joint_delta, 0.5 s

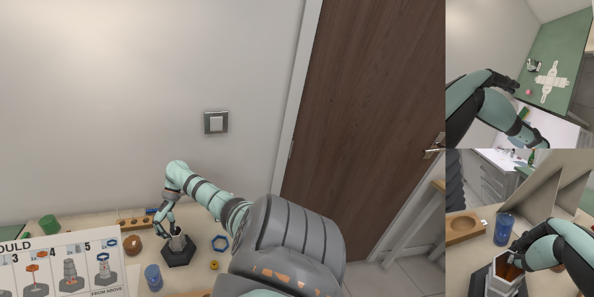R joints 18 39 10 59 122 -131 -20, 353 -420 112, -42 20 -88, 50 87 -4, 0, tips 14 34 105, 21 44 106, 6 45 105. L joints -34 93 73 110 134 -108 51, 308 469 558, 0 0 -100, -100 0 0, 81, tips 13 10 103, 18 -89 104, 3 -90 105. Torso joints 395. Base. Head -67 33. Camera 32 -82 747, 31 -77 -56, -92 -39 1

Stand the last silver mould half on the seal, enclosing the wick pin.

R492507496523517497519507t500494500i500506500m500506500 B500500500 E500500
